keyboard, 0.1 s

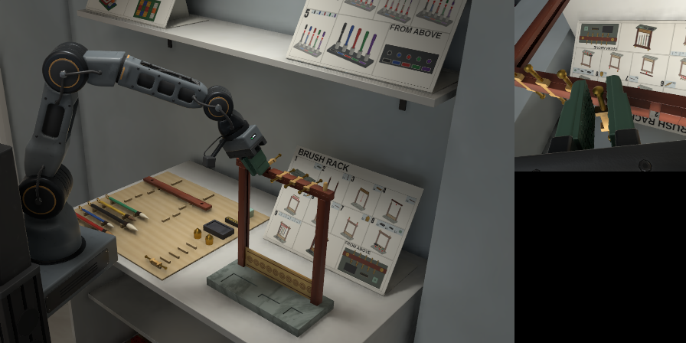R 18 627 1332, 52 85 -1, -63 40 66, 15. Base. Camera 986, 1 43 90, 100 -2 0

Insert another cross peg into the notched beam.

> f3 x15
